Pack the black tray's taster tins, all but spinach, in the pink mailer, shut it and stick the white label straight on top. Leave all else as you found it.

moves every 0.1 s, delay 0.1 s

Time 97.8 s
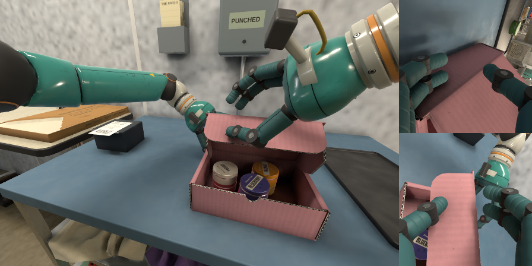C523 R514520313445553565522434572041t500470646i512528646m488528646e614472249 L519550343574560469561421491040t500529645i512472646m488472646e431503303 E516523

R498517492e502528495 L500501500
R498517493t500498500e501529494 L501499501500500500500
R498520494t500499500e500531492
R498521495e499531491 L500500500
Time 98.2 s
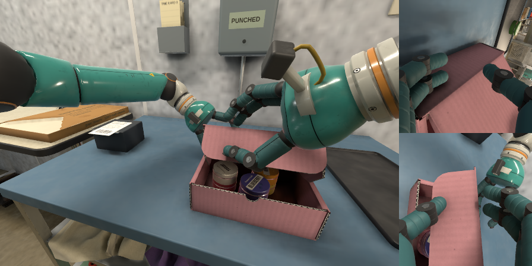C523 R513527309445553565522435572042t500469646i512528646m488528646e615484247 L519550343574560469561421492040t500529645i512472646m488472646e431503303 E516523

R499519498501500500500t500500501e499526492
R500515500t500502500i500499500m500499500e499519495
R500508501t500507498i500495499m500496499e499510497
R500503501500500500500t500512497i500492499m500492499e499504499
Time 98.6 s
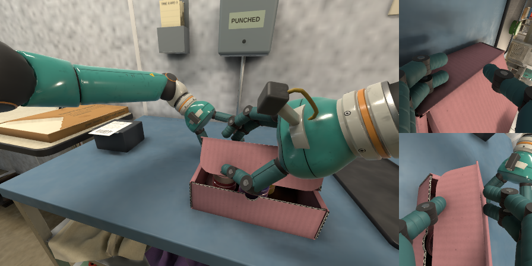C523 R513533308445553565521434572042t500469646i512527646m488528646e614492244 L519550343574560469561421491040t500529645i512472646m488472646e431503303 E516523

Lm500500501
Rt500508498
Rt500504500i500498500
Rt500502500m500496500
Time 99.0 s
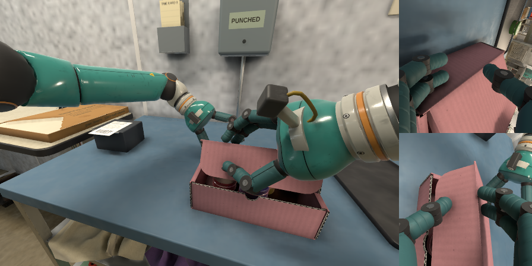C523 R513533308445553565521434572031t500476644i512522646m488525646e614492244 L519550343574560469561421491040t500529645i512472646m488472647e431503303 E516523

R500503501t500500501i500501501m500498500 Lt500496500i500504500m500504500
R500509503e497514497
R500514504500501500500i500502500m500499500e496524493 Lt500499500i500501500m500502499
R499516503i500501500m500498500e495527491 Lt500493498i500506499m500508498
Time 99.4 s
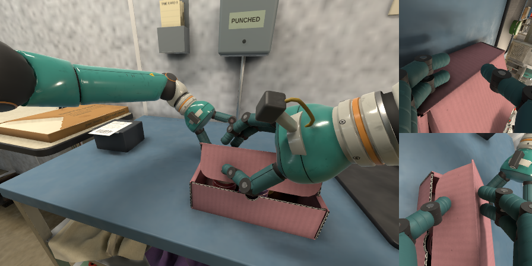C523 R513536309445553564522435572032t500474645i512522646m488524646e614497243 L519550343574560469561421491034t500526645i512475646m488474647e431503303 E516523

R499515502500501501500t500501500e495523491 Lt500486496i500511497m500514496
R499512501496503503500m500498500e496516494 Lt500484495i500513497m500515496
R498508500492505506500m500499500e497508498 L500498500500499500500t500504502i500497501m500498501
R497504499487507510500e498504500 L499492505500496499500m500492503
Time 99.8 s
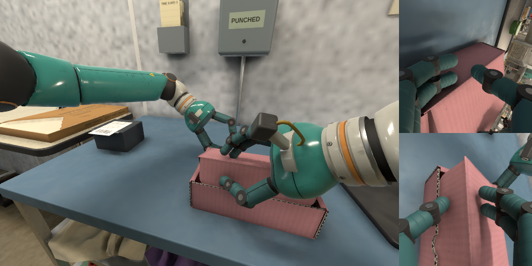C523 R513540309445554564528440575034t500473646i512523646m488525647e612503240 L519550343574560470561421491012t500514642i512484644m488484644e431503303 E516523

R496504498483508514500t500502500 L496485510501492497500m500489503
R496506497481508515500m500498500 L487476512503487496500m500494501
R496508497482508514500t500496500i500505500m500502500 L477471511504484495500m500499500
R497509498485507512500t500496500m500502499 L465472505504482494500
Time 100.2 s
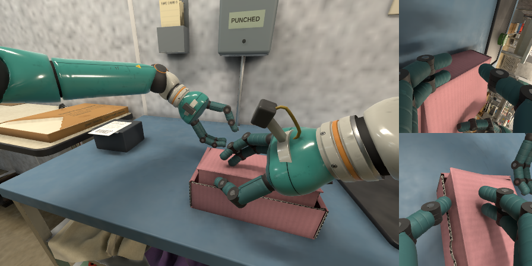C523 R511543308441558556547468582034t500474646i512524646m488527647e611505240 L513540348581557486557418498032t500524645i512476646m488474647e417501301 E516523

R498506499490505508500 L469483500503486495500
L486493499
hold
hold
